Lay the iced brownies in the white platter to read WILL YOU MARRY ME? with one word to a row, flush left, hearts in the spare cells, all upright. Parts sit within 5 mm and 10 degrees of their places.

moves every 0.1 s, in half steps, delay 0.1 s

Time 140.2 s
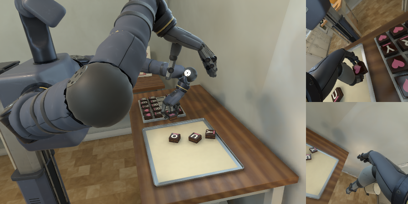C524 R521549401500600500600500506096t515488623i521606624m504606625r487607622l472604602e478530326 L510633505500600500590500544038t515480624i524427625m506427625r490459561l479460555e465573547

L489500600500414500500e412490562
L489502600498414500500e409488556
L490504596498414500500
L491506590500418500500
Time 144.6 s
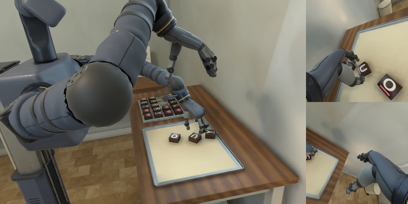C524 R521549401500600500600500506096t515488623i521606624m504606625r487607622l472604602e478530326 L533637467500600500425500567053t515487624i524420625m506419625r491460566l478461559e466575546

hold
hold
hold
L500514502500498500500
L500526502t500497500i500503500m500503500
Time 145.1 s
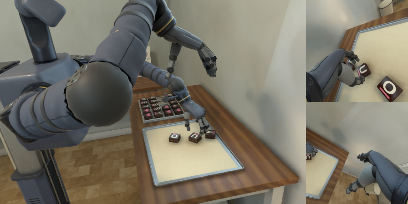C524 R520549401500600500600500506096t515488623i521606624m504606625r487607622l472604602e478530326 L533637467500600500425500566053t515487624i524420625m506419625r491460566l478461559e467575545

L500530500t500495500i500502500m500502500r500500499e500506498
L500528500t500497500i500503500m500503500r499500500
L500520500t500496500i500505500m500505500
L498512500t500496500i500505500
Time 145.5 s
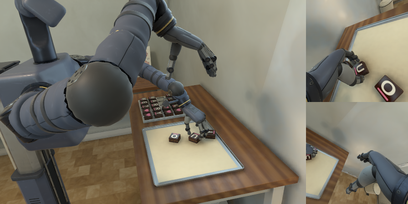C524 R520549401500600500600500506096t515488623i521606624m504606625r487607622l472604602e478530326 L533643467500600500424500565047t515483624i524422625m506422625r490460566l478461559e467577544

Lt500496500i500505500m500505500
L500502502t500499500i500501500m501500500
L500502502t500496500i500501500m500501500r500500498l501500499
L500504502t500496499r500500497l501500498
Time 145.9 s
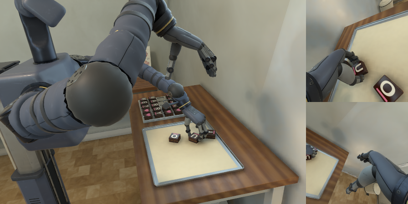C524 R520549401500600500600500506096t515488623i521606624m504606625r487607622l472604602e478530326 L533644467500600500424500566042t515482625i524426626m506425625r490460566l478461559e467578544

Lt500495499i500503499m500503499l501500497
L500502500r500500497
Lr500499498l500499498
Lr500499498
L500498500
L500486500
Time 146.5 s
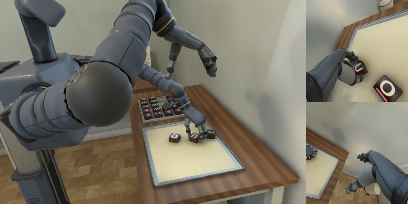C524 R520549401500600500600500506096t515488623i521606624m504606625r487607622l472604602e478530326 L533644467500600500424500565039t515480624i524426625m506426625r490459561l478460555e467578544

L500474502
L499460506500496500500
L493454515500488500500
L487456540500470500500
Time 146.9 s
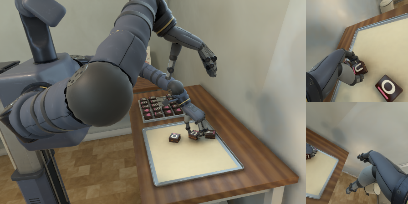C524 R521549401500600500600500506096t515488623i521606624m504606625r487607622l472604602e478530326 L533640468500600500424500565039t515480624i524427625m506426625r490459561l478459555e466576545

L478466567500450500500
L470480590500432500500
L466494606500422500500
L465498612500416500500e440492541
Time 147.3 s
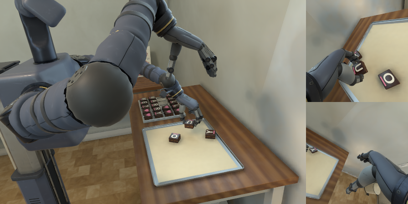C524 R520549401500600500600500506096t515488623i521606624m504606625r487607622l472604602e478530326 L528632481500600500406500534038t515480624i524427625m506426625r490459561l478459555e457574554

L464500614500414500500e448490532
L464500614500414500500e456494523
L464500614500414502500e460494520
L464500614502414502500e469492515
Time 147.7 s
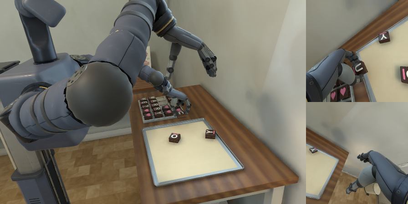C524 R520549401500600500600500506096t515488623i521606624m504606625r487607622l472604602e478530326 L520632506501600499404500471038t515480624i524427625m506427625r490459561l478459555e444572561

L462502613502416502500t501497500
L462504613502414502500
L464504614500414502500
L465506612500416502500
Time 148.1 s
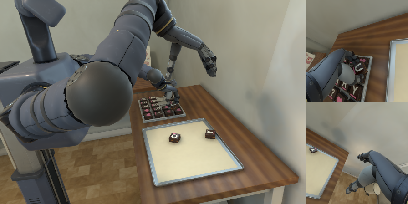C524 R520549401500600500600500506096t515488623i521606624m504606625r487607622l472604602e478530326 L512632531501600500442500419038t516480624i524427625m506427625r490459561l478459555e437571564

L465508608502420502500
L470508592502430502500
L477508573500444500500
L486506548500464500500
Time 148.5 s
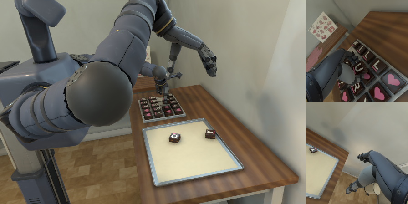C524 R520549402500600500600500506096t515488623i521606624m504606625r487607622l472604602e478530326 L504633554500600500497500400038t516480624i524427625m506427625r490459561l478459555e433570565

L492504525500480500500e502494500
L494502509
L500500502
hold
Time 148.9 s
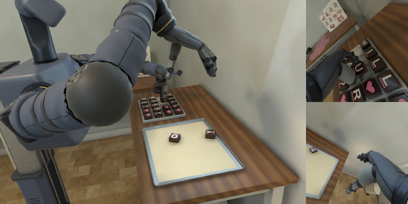C524 R520549401500600500600500506096t515488623i521606624m504606625r487607622l472604602e478530326 L502634561501600500516500401038t516480624i524427625m506427625r490459561l478459555e433569566

hold
L498516500
L498532500502502500500
L500540500
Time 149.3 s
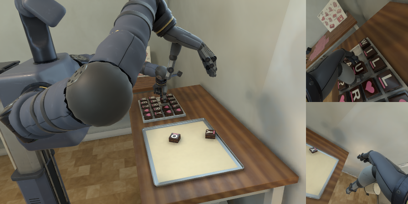C524 R520549401500600500600500506096t515488623i521606624m504606625r487607622l472604602e478530326 L502637561500600500516500401038t516480624i524427625m506427625r490459561l478459555e433570566

L500538498
L500526500t500499500i500501500m500501500
L500512502t500501500i500499500m500499500
Lt500502500i500498500m500498500
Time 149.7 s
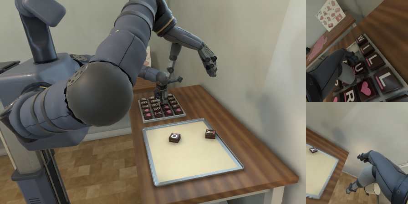C524 R521549401500600500600500506096t515488623i521606624m504606625r487607622l472604602e478530326 L502644561500600501515501401039t515480624i524427625m506427625r490459561l478459555e434572565

Lt500503500i500497500m500497500
hold
Li500499500m500499500
Li500501500
Lt500502500i500501500
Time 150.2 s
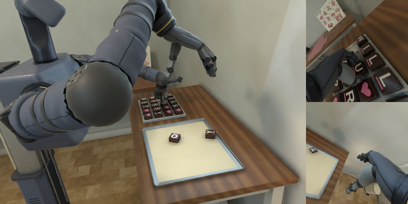C524 R520549401500600500600500506096t515488623i521606624m504606625r487607622l472604602e478530326 L502644561500600500515500401043t516481624i524424625m506424625r490459561l478459555e434572565

Lt500502500
Lt500502500
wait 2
Lt501502501
L500500500
L500490500
L500480498
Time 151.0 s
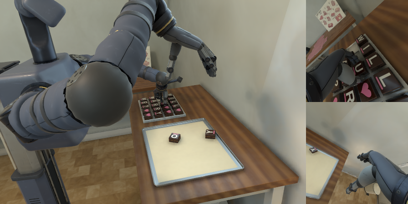C524 R520549401500600500600500506096t515488623i521606624m504606625r487607622l472604602e478530326 L502644561500600500515500401045t516483625i524425625m506424625r490459561l478459555e434572565

L499468492500504500500t499500500i500499500r500500501l500500501
L499462482500512500500t499503499i500495500m500496500r500500502l500500502
L504464454500532500500
L506470426500550502500r500500502l500500502
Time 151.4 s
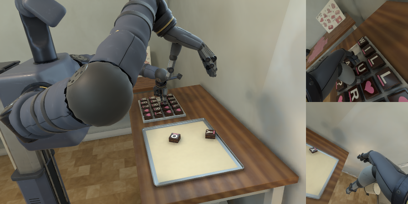C524 R521549401500600500600500506096t515488623i521606624m504606625r487607622l472604602e478530326 L502637559500600500511500401048t516485625i524423625m506423625r490459562l478459556e433571565

L509482400500566502500r500500502
L510494382500578500500r500500502e509500497
L509500376498584500500r500500502l501501501e513498496
L509500374498586500500
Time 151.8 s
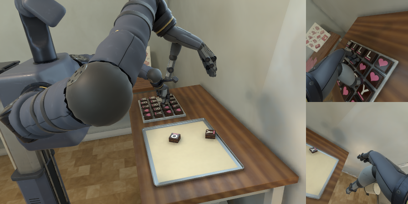C524 R520549401500600500600500506096t515488623i521606624m504606625r487607622l472604602e478530326 L504633539500600501464501407053t515487624i524420625m506420625r490459565l478459558e434570565

L510500372498586500500
L509502374500586500500l500501501
L511502374500586500500
L511504374498584500500e540512480
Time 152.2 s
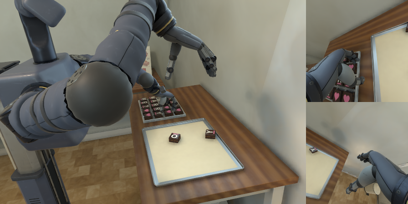C524 R520549401500600500600500506096t515488623i521606624m504606625r487607622l472604602e478530326 L506633511500600501414500449053t515488624i524420625m506420625r490459566l479461559e439572563

L511508376498584500500e547508475
L510510380498580500500e551506472
L509512398498568500500e545510473
L507512420498554500500
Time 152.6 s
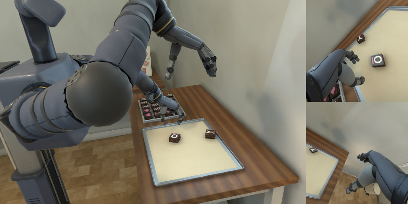C524 R520549401500600500600500506096t515488623i521606624m504606625r487607622l472604602e478530326 L509635483500600501400500510053t515488624i524420625m506420625r490459566l478461560e449575558

L505510448498536502500
L503506472498520500500
L502504488500508500500
L500502498500502500500
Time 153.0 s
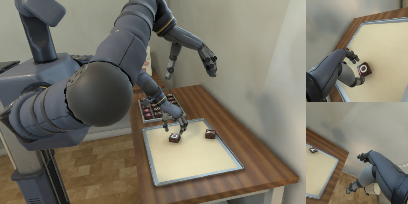C524 R521549401500600500600500506096t515488623i521606624m504606625r487607622l472604602e478530326 L510637471500600500408500539053t515488624i524420625m506420625r490459566l478461560e455576554

hold
L500500500
L500502500
L500512500
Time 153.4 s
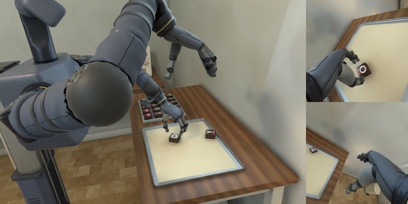C524 R520549401500600500600500506096t515488623i521606624m504606625r487607622l472604602e478530326 L510637470500600500408500540053t515488624i524420625m506420625r490459566l478461560e456576554

L498524500t500496500i500503500m500503500
L498528500t500495500i500502500m500502500r500500499l501500499
L498526500t500497500i500503500m500502500r500501500l501500500
L500520500t500496500i500505500m500504500
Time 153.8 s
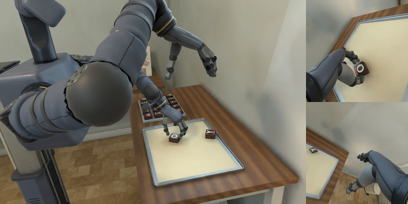C524 R520549401500600500600500506096t515488623i521606624m504606625r487607622l472604602e478530326 L510642470500600500408500540047t515484624i524422625m506422625r490459565l479461559e455579553

L500512500t500496500m500504500r500500501
L500504500i500504500m500504500
L500502500t500502500i500499500m500504500
Lt500498500i499500500m500501500r500500499
L500502500t500496500i499501500r500500497l500499498
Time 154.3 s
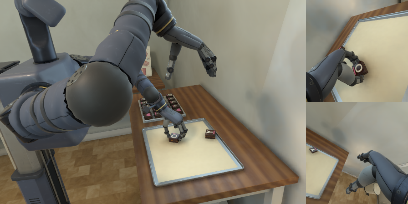C524 R520549401500600500600500506096t515488623i521606624m504606625r487607622l472604602e478530326 L510644470500600500408500540043t515483624i524425625m506426625r490460566l479461560e455580553

Lt500494500l500500497
Li500502500m500501500r500500497
Lm500502500r500500497l500500498
Lr500499498
